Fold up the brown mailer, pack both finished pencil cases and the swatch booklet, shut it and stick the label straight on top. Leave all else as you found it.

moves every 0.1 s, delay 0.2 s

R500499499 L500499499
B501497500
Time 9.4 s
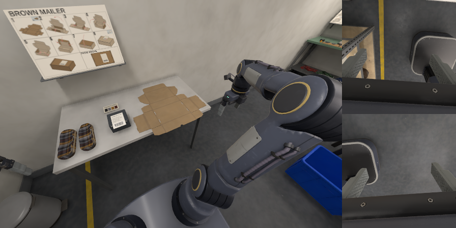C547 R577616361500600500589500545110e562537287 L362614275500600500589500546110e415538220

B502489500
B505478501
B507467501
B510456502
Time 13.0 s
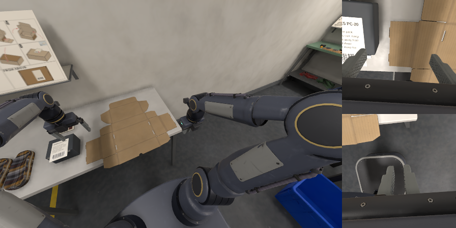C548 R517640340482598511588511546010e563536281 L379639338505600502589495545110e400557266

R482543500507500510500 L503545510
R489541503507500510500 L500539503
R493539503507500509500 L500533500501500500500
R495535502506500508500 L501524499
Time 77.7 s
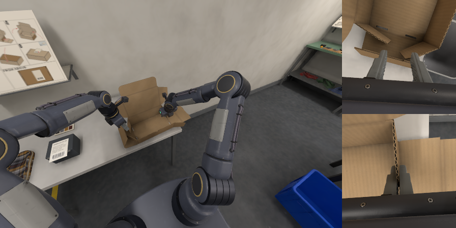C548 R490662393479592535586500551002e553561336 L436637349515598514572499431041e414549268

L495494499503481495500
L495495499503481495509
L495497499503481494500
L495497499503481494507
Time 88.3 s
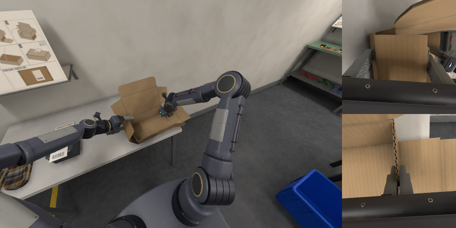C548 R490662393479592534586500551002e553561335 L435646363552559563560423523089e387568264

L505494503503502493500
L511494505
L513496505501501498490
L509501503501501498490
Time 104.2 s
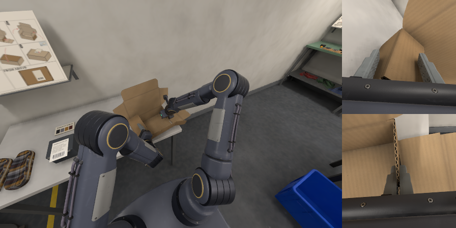C547 R490664394475587543586500551002e550559335 L448647352444521580547428551067e460561291

L499499502
hold
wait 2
R499515496
R499518496
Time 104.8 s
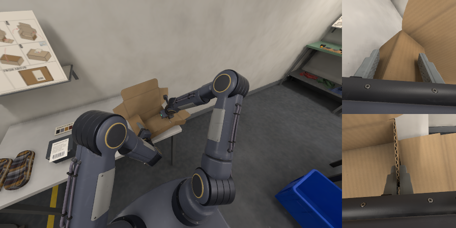C547 R490664394475587543586500551002e550559335 L447647354444521580547428551067e460560291

hold
R500519496
L497499503
L495498506
L494498507
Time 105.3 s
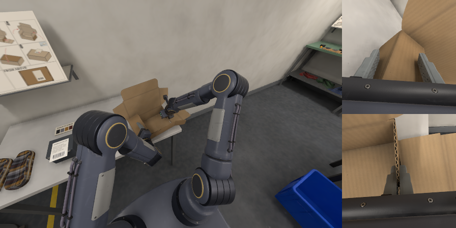C547 R489664394475587543586499551002e549559335 L447647354444521580547428551067e460561291

L494499507
R499517496 L494499506
R499500500500500500500 L501500498
hold
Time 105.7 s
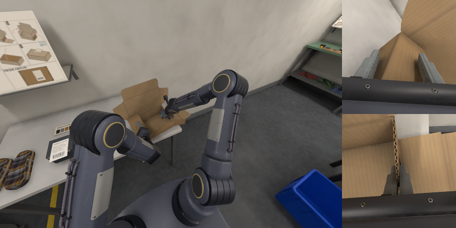C547 R490665394475587543586500551003e549559335 L445646356444521580546428551066e458560291

hold
hold
R500500499
hold
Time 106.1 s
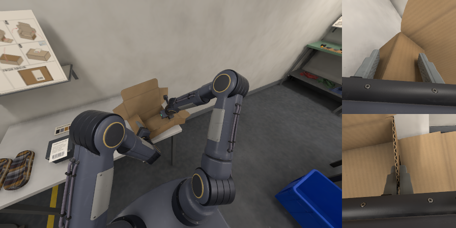C548 R490665393475587543586500551002e550559334 L445646355444521580546428551066e459560290

R500500499500500499500 L500500499500500500484
R500499499498500498500
R500498499497500497500 L500500499499501501500
R500498499497500497500 L500501500496502505500
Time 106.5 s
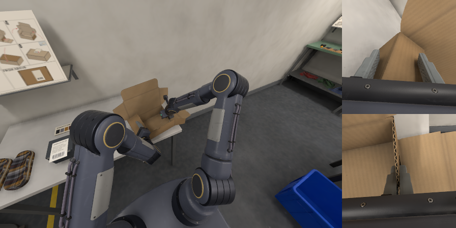C548 R490664394475587542586500551002e550559335 L446646355444521580546428551062e459560290

R500498499497500497500 L500501501492503509500
L501503502489504511500
L501504502487504512500
L502504501486504512500
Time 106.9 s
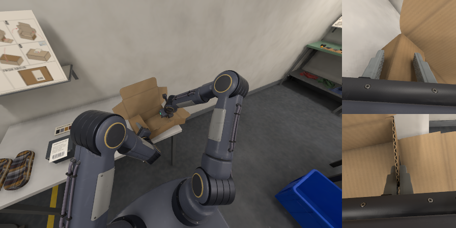C548 R490664394478590538586499551002e551561336 L446647356445523580556439556050e460560290

L502504501485504511500
L502505500484504510500
L502505500485505510500
L502504500487505508500
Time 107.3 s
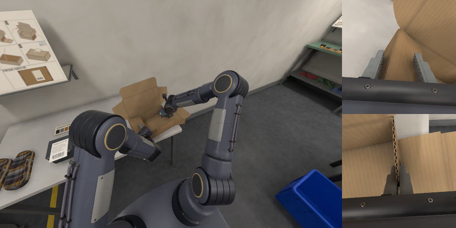C548 R490664394478590538586499551002e551561336 L447649356445531577567462563050e460558288

L501504499490504506500
hold
L500501499498501501500
hold
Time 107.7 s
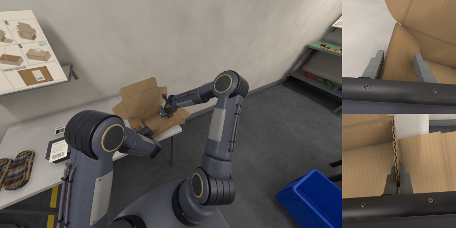C548 R490664394478590538586499551002e551561336 L447650357446537576574477564050e460557287

hold
R500499499499500498500 L499500498495501500497
R500498499497500498500 L499501498490502499495
R499499499498500498500 L499502498486503498500
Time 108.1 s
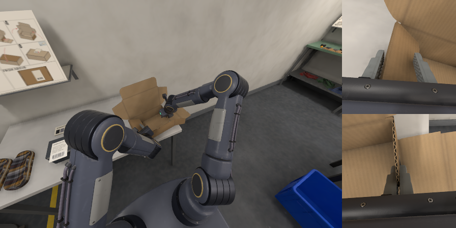C548 R490664394479590537586499551002e551561336 L447651357447539575574479564050e459556286

L499504499484503497490
L498503501483504495497
R500500499 L496504504483504494500
L495504505483503493500
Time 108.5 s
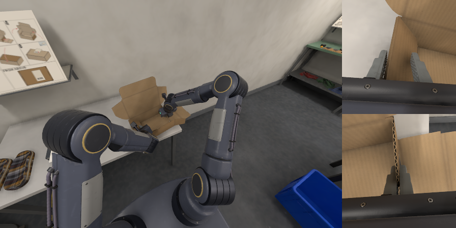C548 R490663394480591536586499550002e551561336 L447652357452557567577490563041e452552283

L494504506484503492500
L494503506484503491496
L493504506485502492500
L494503506487502492494
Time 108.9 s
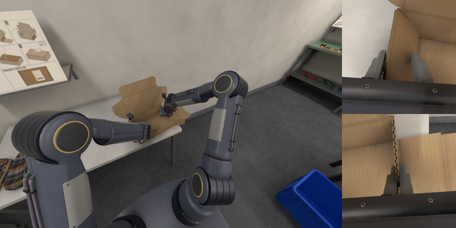C548 R490663394480591536586499550002e551561336 L445654359462576553579496562044e442551282

L496502505489502493490
L498501503493502496500
L502500502497501498508
hold
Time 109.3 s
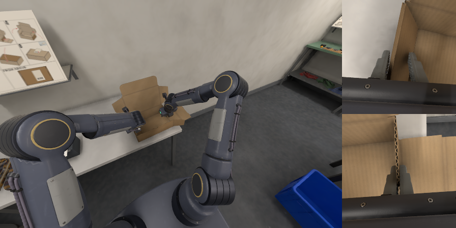C548 R491663394481591536587499549003e551561336 L442655361471587541580498560032e432554283

hold
hold
hold
hold
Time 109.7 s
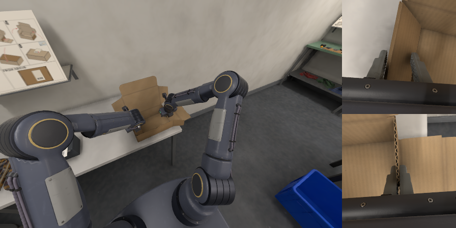C548 R490663394480591536587499550003e551561336 L443655361472587540580498560040e432554283

L498500500500507500500
L496501501499512499500
L492503503498511499500
L491505505
L491508508499502501500
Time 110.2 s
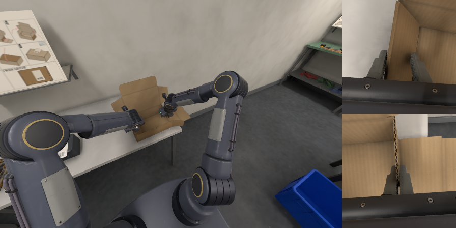C548 R490663394480591536587499550003e551561336 L442655362477588542586497552040e427555283

L493507507
hold
R500499499500500500500 L501499498
L502499497
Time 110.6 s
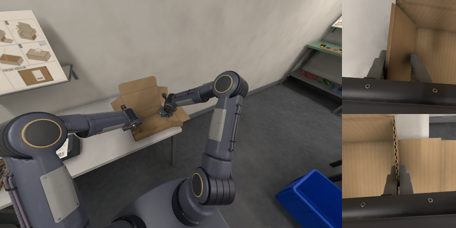C548 R490663394480591535586500550003e551561336 L438657365478588542587498549040e425557285

hold
hold
hold
L497503499500502501495
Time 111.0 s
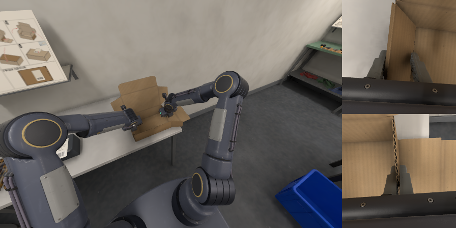C548 R490663393479591535586500550002e552561336 L439657364478588542587498549040e426557284

L494508500499504501500
L491509498499503501493
L490507497500502501493
L493503497500501500493
hold
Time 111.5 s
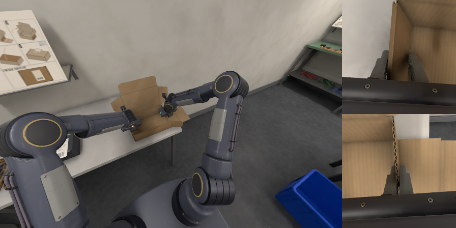C548 R490663393479591535586500550002e552561336 L437660364479588542589500545029e424558285

hold
L499500499500499501493
hold
L499499498500500500493
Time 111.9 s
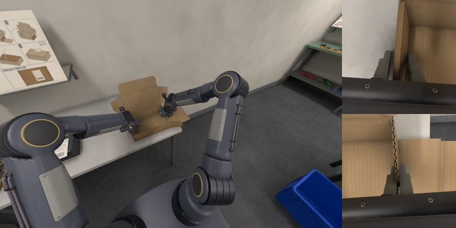C548 R489663393479591535586501551002e552561336 L436661364480588542589499545021e423558285

hold
L500499498500500500494
hold
L500499499500500500496
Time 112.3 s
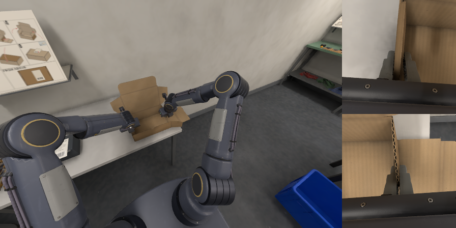C548 R490663393479591535586501550002e552561336 L435661364479588542589499545012e423558285

hold
L500499499500500500497
hold
L501499499500500500497
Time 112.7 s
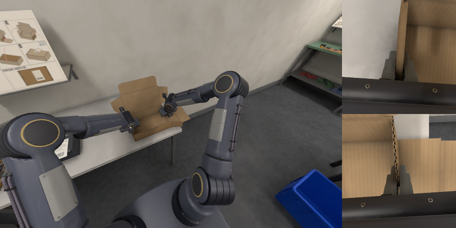C548 R490663393479591535587500550002e552561336 L435661364479588542589499545009e423558285

hold
L500499500500500500497
hold
L500499499
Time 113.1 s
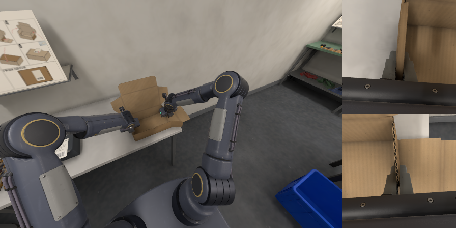C548 R490663393479591535587500550002e552561336 L435661364479588542589500545009e423558285

hold
L500500499
L500503499
L500507499
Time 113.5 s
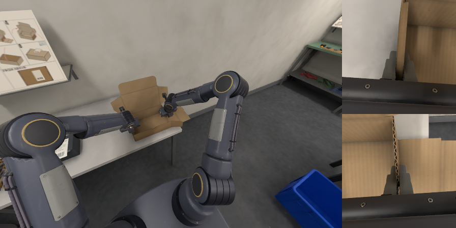C548 R490663393479591535587500550002e552561336 L435661364479588542589500545008e423558285

L500511499
L500515499
L500520499
L500523499
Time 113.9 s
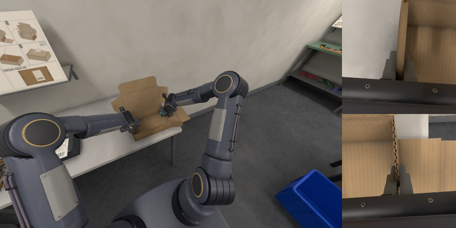C547 R490663394480591535587500550002e551562337 L435661364479588542589500545009e423558286

L500524499500500500508
hold
hold
hold
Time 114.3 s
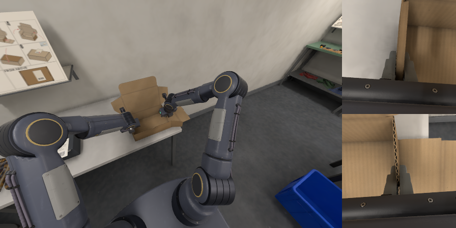C547 R490663394480591535587500550002e551562337 L435662365478587544589500545009e424558287

hold
L499513500
L499513500
hold
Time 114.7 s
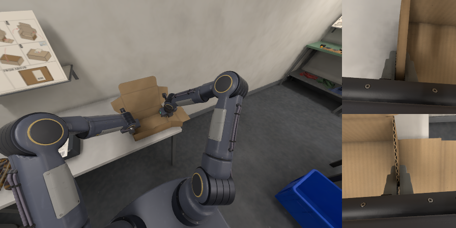C547 R490663394480591535587500550002e551562337 L435664364479589541589500545010e423560287

hold
hold
R496497497500500500540 L499508500501500501504
R490494495500500500540 L500504499
R480489490500499500540
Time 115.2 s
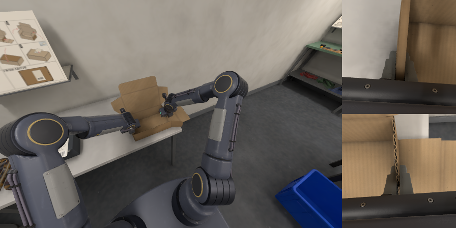C547 R490663394480591536587500550002e551561336 L435664364479589541589500545009e423560287

R472486486500499500537
R469490491
R467496499
R468499507
